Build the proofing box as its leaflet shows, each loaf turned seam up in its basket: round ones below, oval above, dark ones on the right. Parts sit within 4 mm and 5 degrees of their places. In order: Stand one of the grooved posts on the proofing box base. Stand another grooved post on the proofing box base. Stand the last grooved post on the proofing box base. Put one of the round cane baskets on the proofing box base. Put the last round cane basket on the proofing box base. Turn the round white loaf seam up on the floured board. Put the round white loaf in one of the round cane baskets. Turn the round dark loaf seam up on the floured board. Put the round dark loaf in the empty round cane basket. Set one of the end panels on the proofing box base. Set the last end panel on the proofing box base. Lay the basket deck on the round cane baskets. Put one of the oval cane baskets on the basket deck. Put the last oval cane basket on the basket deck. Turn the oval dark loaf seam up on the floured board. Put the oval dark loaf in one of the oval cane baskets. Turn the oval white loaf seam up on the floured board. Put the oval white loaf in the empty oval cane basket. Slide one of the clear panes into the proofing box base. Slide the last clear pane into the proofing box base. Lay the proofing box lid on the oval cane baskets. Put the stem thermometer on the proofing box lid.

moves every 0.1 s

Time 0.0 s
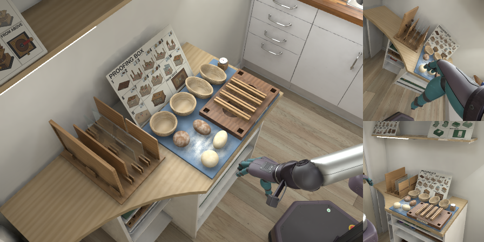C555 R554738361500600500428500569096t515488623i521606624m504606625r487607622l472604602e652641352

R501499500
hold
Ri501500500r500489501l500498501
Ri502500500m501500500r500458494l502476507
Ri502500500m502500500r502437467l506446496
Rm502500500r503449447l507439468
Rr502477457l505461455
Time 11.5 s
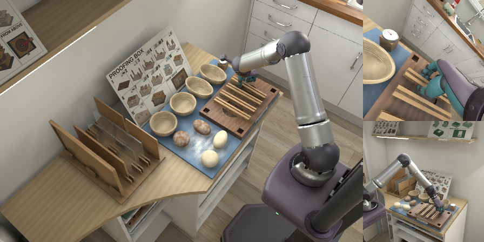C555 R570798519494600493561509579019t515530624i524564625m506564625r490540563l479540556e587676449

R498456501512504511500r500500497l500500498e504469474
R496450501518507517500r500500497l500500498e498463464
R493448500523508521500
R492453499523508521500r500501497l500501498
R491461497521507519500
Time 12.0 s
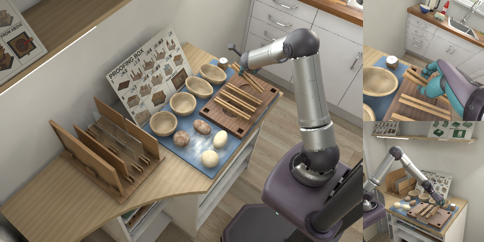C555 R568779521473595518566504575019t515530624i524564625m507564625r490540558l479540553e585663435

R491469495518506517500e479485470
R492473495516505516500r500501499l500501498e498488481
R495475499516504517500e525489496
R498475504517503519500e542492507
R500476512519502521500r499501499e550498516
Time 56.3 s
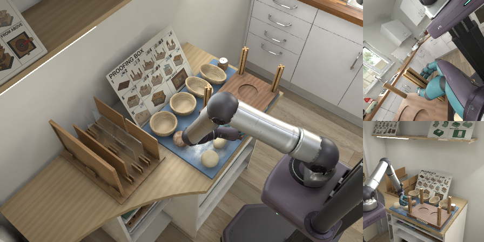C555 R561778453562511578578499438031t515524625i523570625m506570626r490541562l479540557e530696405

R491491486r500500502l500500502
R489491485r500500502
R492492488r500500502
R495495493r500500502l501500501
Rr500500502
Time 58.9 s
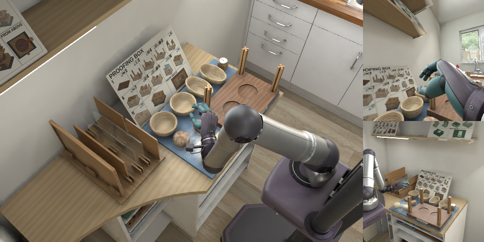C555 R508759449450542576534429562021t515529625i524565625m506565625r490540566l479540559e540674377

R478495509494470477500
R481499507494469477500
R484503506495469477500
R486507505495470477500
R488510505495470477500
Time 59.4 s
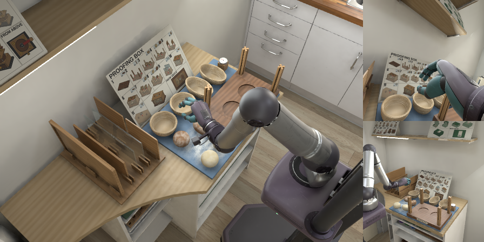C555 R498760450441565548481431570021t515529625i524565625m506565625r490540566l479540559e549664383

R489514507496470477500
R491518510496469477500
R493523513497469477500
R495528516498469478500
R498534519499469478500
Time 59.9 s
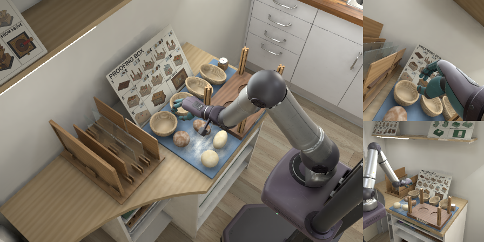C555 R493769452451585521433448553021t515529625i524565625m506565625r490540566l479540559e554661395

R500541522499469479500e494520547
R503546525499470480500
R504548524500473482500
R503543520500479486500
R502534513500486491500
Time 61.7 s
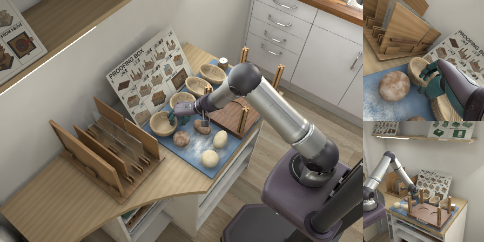C555 R491800462474597503404474514021t515529625i524565625m506565625r490540566l479540559e545680419

R499508500
hold
hold
hold
Rt500505500i500495500m500495500
hold
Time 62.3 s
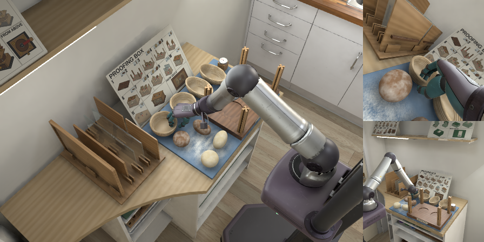C555 R491802462474597503404474514019t515530625i524564625m506564625r490540566l479540559e544682419

Rt500505500i500495500m500495500
Rt500505500i500495500m500495500
Rt500505500i500495500m500495500
Rt500505500i500495500m500494500
Rt500505500i500494500m500499500
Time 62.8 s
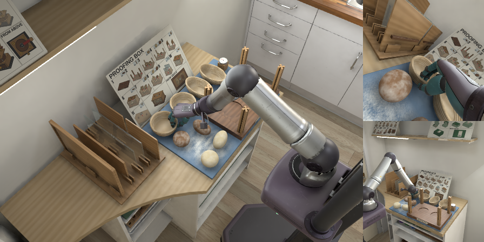C555 R491802462474597503404474514004t515537625i524556626m507556626r490540566l479540559e544682419

Rt500504498i499498499m500498498
Rt501511496i499496498m499495497r500500498l500500498
Rt502516493i498493496m499491495r500500497
Rt502517494i498492497m499491496l500500497
Rr500500497
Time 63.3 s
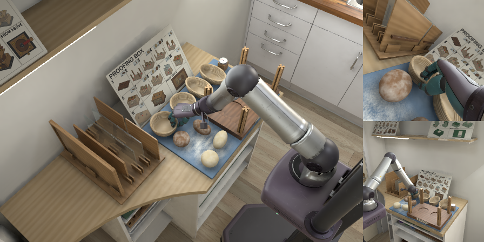C555 R491802462474597503404474514001t515539624i523555625m506556625r490540563l479540557e544682419

R501497500t502516494r500500497l501501498
R502488501r500500497l501501498
R502477504r500500497l501501498
R505464513500501500500e514478494
R509455524499501499500r500501497l500500498e519475496
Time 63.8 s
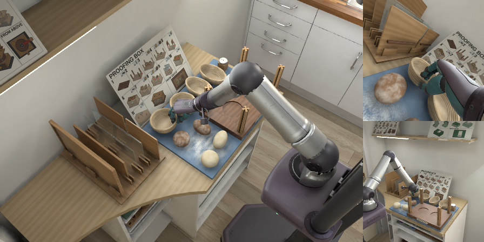C555 R491796463474597503404474514001t515539624i523556626m506556625r490540560l479541554e546678418

R514450535499502499500
R517449542500503499500t501515494i499491496l500500498
R522454548502504499500
R526460551504504500500r499501499l500501499
R532469553507504500500
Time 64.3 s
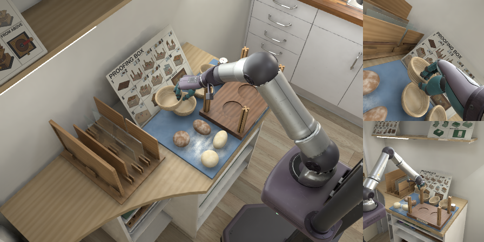C555 R497777480476597506405475518001t515539624i524555625m506556626r490541557l479541552e555669419

R537478554509503501500
R545487551508502501500i498492497r500501499l500500499
R551493547506500502500
R558500541503497503500
R562505535501495505500
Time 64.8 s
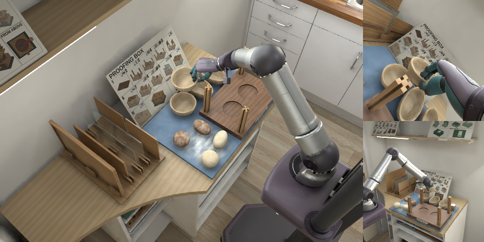C555 R517772503474595515406471516001t515539624i524555625m506556626r490543556l478542551e562670428

R566510526498493505500
R568512518496492505500
R569515505495493505500
R567517493495494504500
R564518479496497503500e521509519
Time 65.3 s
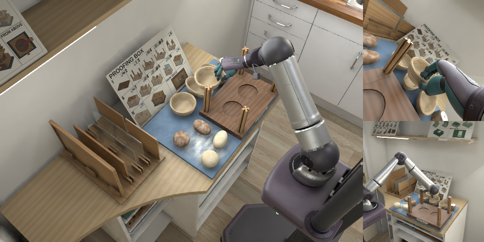C555 R544778507467594507406466509001t515539624i524555625m506556626r490543556l478542551e572677443

R559518468497499502500
R553518459497501501500
R548517453498502501500
R542518452498502500500
R537519455498503500500
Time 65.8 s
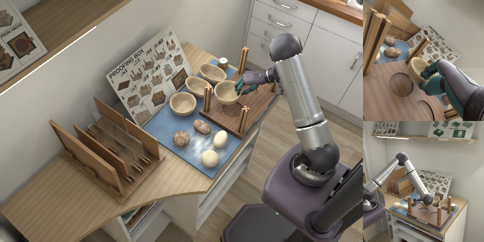C555 R565785491465594505407465511001t515539624i524555625m506556626r490543556l478542551e579677446

R527519465
R518518477
R509512488
R504507494
hold
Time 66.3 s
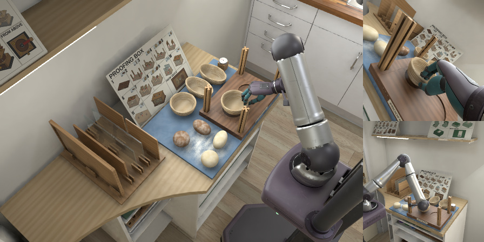C555 R571791484465594504407465513001t515539624i524555625m506556626r490543556l478542551e582679449

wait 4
R500499499
R499499499
hold
Rm499490495
hold
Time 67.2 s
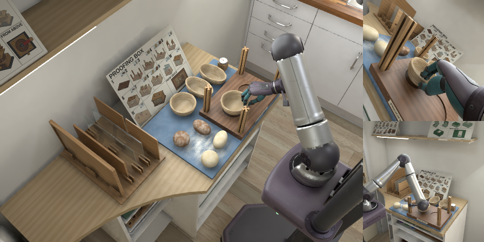C555 R571791484466594504407465513001t515539624i524555625m506556625r490543556l478542551e581679449

hold
R501504498502500502500
R501510498503500504500
R501514498
R501514499502500503500
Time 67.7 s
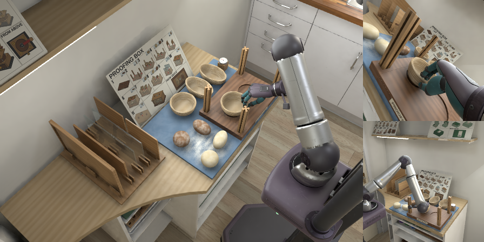C555 R571794483463593506408462513001t515539624i524555625m505556625r490543556l478542551e583681451

R501510499
hold
hold
hold
hold
Rt501507498i499496499m500495498
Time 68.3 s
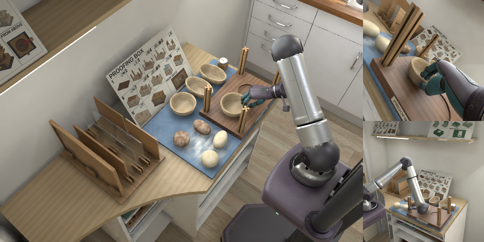C555 R571797483462592507409461512001t515539624i524555625m505556625r490543556l478542551e583684453

Rt500499500i500499500m500499500
Rt500498500i500502500m500502500
Rt500496500i500504500m500504500
Rt500493500i500508500m500508500r500499502l500499501
Rt500492500i500507500m500507500r500497503l501498505
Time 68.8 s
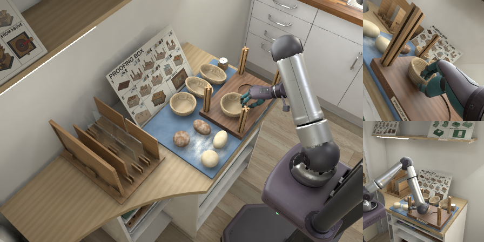C555 R571797483462592507409461512014t515533624i524562626m505562626r490542557l478541551e583684453

Rt500495500r500498506l500499504
Rm501501499r500499504l501498504
Rr500500503l500499504
Rr500500502l501499504
Rr500500502l500501503
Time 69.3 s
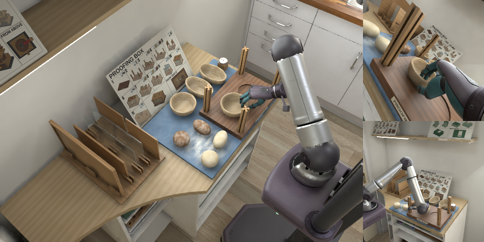C555 R571797483462592507409461512020t515529624i524565625m506564625r490540563l478539558e583684453

Rr500500502l501500502
R502495499r500500502l500500501
R506486498r500500502
R509479497
R510476497
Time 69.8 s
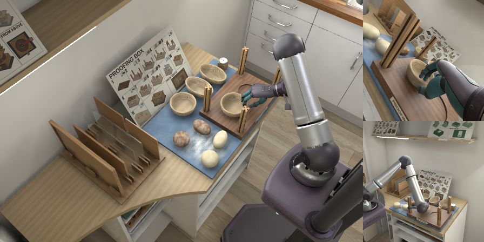C555 R573792483462592507409461512020t515529624i524565625m506564625r490540566l478539560e584681452

R509480497
hold
hold
hold
hold
R496491504499498499500t500499500
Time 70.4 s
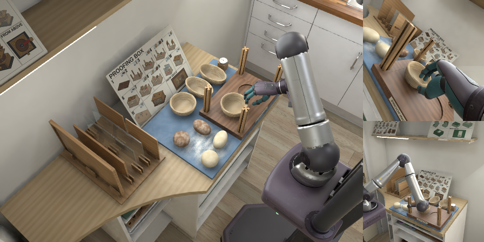C555 R575788483462592507409461512020t515529624i524565625m506564625r490540566l478539560e585678450

R490483509499495498500
R478477516498492497500
R466477520497489497500
R453483522497487497500
R444490521498486497500
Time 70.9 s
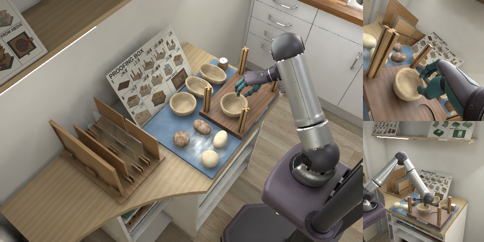C555 R562781489465594499406465501021t515528624i524565625m506564625r490540566l478539560e580675445

R440497521499486498500
R438501521500486498500
R438505522501486497500
R438507522502487496500
R438512517502487496500
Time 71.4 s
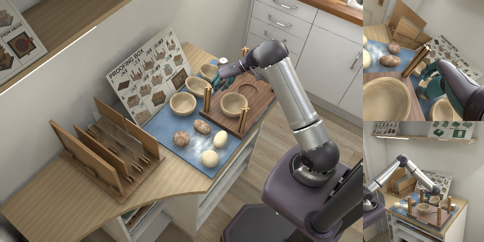C555 R537783498471595492406470482021t515528624i524565625m506564625r490540566l478539560e570682446

R439515511502486497500
R443519503502486497500
R450521497503488498500
R463521495502491499500
R476518495
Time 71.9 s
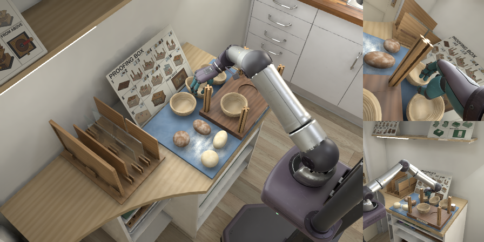C555 R516791498476596490410474465021t515528624i524565625m506564625r490540566l478539560e560694447

R489512497501498500500
hold
hold
hold
hold
R499506498
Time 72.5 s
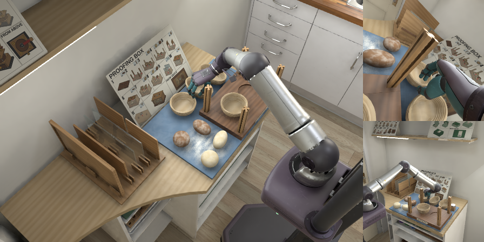C555 R514793498476597490410474464021t515528624i524565625m506564625r490540566l478539560e559697447

R497512497
R495517497
R495519497
R496518497
R497515497
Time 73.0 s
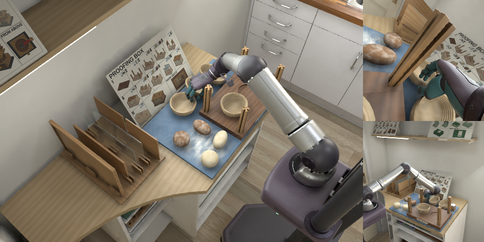C555 R512800497476597490410474464021t515528624i524565625m506564625r490540566l478539560e558701448

R498510498
hold
hold
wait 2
Rt500505500i500495500m500496500
hold
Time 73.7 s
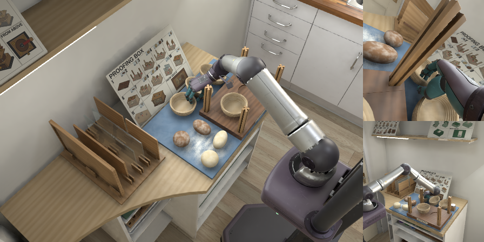C555 R512802497476597490410474464019t515529624i524564626m506564625r490540566l478539560e557703449

Ri500494500m500496500
Rt500504500i500494500m500496500
Rt500504500i500494500m500496500
Rt500504500i500494499m500496500
Rt500504500i500499499m500496500
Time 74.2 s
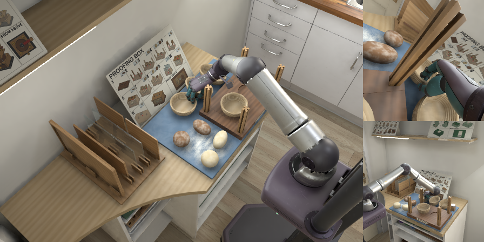C555 R512802497476597490410474464005t515536624i524555626m506557625r490540566l478539560e557703449

Rt500499500m500496500
Rt500501500i499499500m499500500
Rt501507498i499494499m500498499r500500499l501500499
Rt501515495i498492498m500495497r500500497l501500497
Rt502518494i498491497m500492496
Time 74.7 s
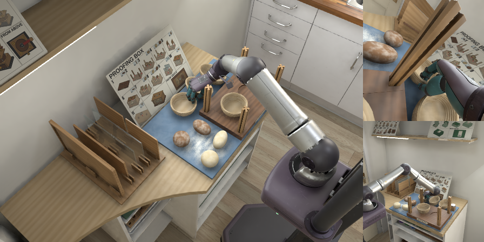C555 R512802497476597490410474464002t515537624i524554626m507556625r490540565l479539559e557703449

Rt502516494i498491496r500500497l501500497
Rt502516494i498490496m499492496r500500497l501501497
R501493500
R502484500r500500497l500500498
R507472505499501502500r500501497l500500498
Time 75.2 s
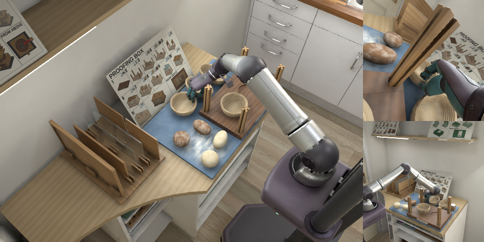C555 R512800497476597490410474465001t515538624i524554626m507555625r490540560l479539554e557702448

R515461512496503504500
R525455519494504506500
R533452525492505507500r499501498l500501499
R541454527493505506500
R547457527494505505500
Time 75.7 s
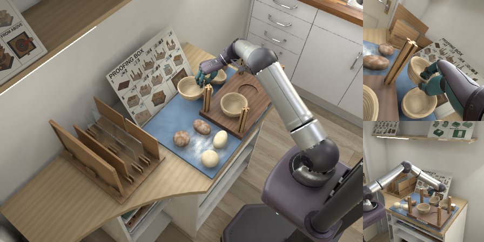C555 R523782506468593484411465473001t515538624i524554626m507555625r490541557l478540552e566696451

R552464524r500501499l500501499
R557472521499502501500
R561480518502500499500
R564487515505498497500
R566493511505496497500
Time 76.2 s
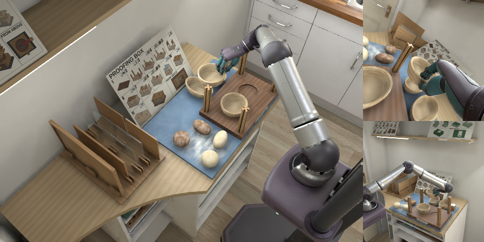C555 R547772515468594485410465473001t515538624i524554626m507555625r490542556l478541551e577693456

R567496509505495498500
R568500507504493500500
R568504505503492502500
R565513504502489502500
R561523503501485502500
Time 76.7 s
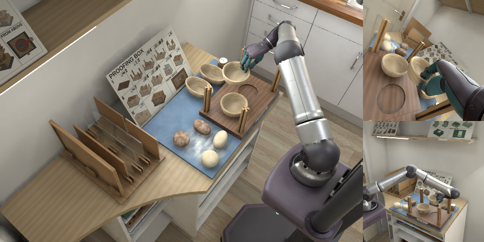C555 R574774519469594487414466461001t515538624i524554626m507555625r490542556l478541551e590697462

R552533503500483501500
R542540502499482500500
R529540502499485499500
R518534500499489499500
R509524499
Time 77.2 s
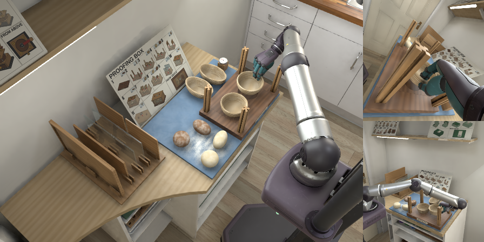C555 R588789520472594479424465445001t515538624i524554626m507555625r490542556l478541551e602718469

hold
hold
hold
hold
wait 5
R498505498499500501500
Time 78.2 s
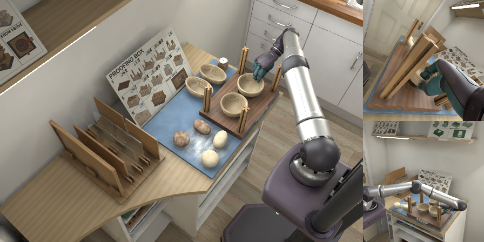C555 R589792520473594479425466444001t515538624i524554626m507555625r490542556l478541551e603722469

R497511499497500501500
R497515499
R498514499
hold
hold
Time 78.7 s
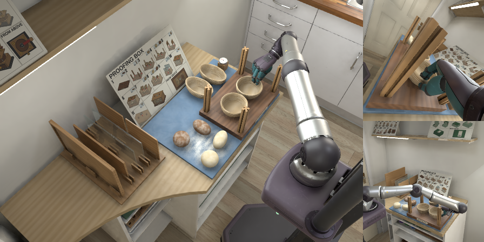C555 R588796520472593476425464445001t515538624i524554626m507555625r490542556l478541551e605728470

R500500499
hold
hold
hold
Rt501508498i499495498m499496498
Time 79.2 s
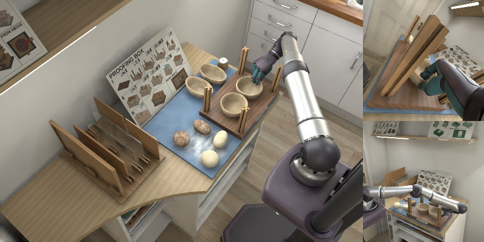C555 R588797520472593476425463445001t515538624i524554626m507555625r490542556l478541551e605729470

Rt500499500i500499500m500499500
Rt500498500i500502500m500502500
Rt500496500i500504500m500504500
Rt500492500i501513501m500509500r500499502l500499501
Rt500492500i500509500m500508500r500497503l500499504
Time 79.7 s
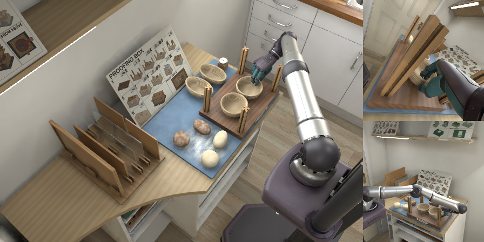C555 R588797520472593476425463445016t515532624i524563626m507562625r490541557l478541552e605729470

Rt500496500m500505500r500499506l500499503
Ri499500499m500501500l501499505
Rr500499503l501499504
Rr500500502l501499504
Rr500500502l500500502
Rr500500502
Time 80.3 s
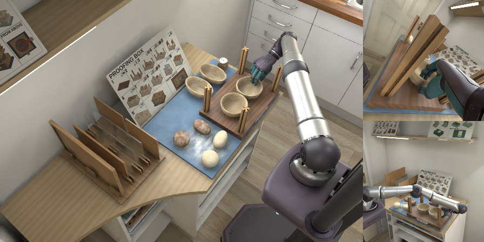C555 R588797520472593476425463445020t515529624i523564625m507565625r490540564l479539559e605729470

R502494499r500500502l500500501
R504486501
R506478503
R507476504
R506480503
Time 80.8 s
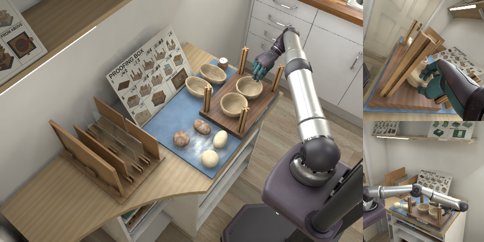C555 R589791521472593476425463445020t515529624i523564625m507565625r490540565l478539560e607726470

R504487502e521495499
hold
hold
hold
hold
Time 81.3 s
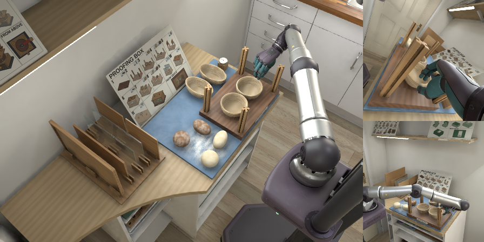C555 R590789522472593476425463445020t515529624i523564625m507565625r490540565l478539560e613725470

hold
hold
R495494491498500498500t500488500i500512500m500512500
R488489482496500496500t500476500i500524500m500523500
R479481470494500493500t500471500i500528500m500525500
R472478460493501491500m500520500
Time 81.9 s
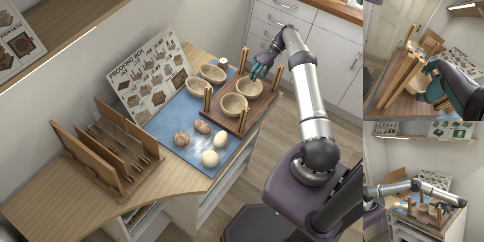C555 R586785516477593472423465447070t514504625i524590626m507588626r490540565l478539560e608716469

R466478452492501489500
R462481447492501489500e461440479
R459487445492502490500i500501500
R458493444493502491500
R457500444495502492500
